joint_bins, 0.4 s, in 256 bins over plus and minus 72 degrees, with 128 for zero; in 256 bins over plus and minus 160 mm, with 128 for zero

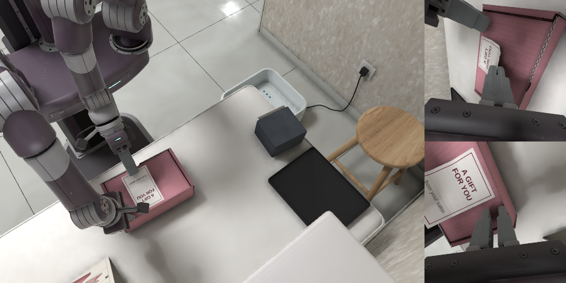R joints -4 44 13 92 28 40 92, 464 -97 785, -12 29 -95, 92 -33 -22, 13. L joints -51 21 35 121 47 -43 87, 377 -23 819, 70 -7 -71, -71 7 -70, 0. Torso joints 615. Base. Camera 833 -118 1754, -37 31 -88, 60 80 2

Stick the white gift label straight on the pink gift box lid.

128 128 128 128 128 128 128 39 126 132 132 125 126 124 133 0 128 128 128 128
